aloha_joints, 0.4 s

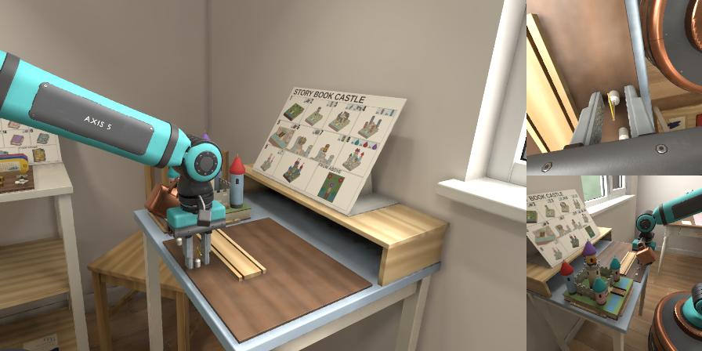R joints -20 -19 134 0 65 -87, 404 125 21, 0 0 -100, -96 -29 0, 26. Camera 335 -547 415, 28 91 -29, 96 -28 4
[-0.351, -0.335, 2.344, -0.002, 1.128, -1.513, 0.23]

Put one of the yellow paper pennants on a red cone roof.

[-0.350, -0.333, 2.344, -0.001, 1.127, -1.514, 0.21]
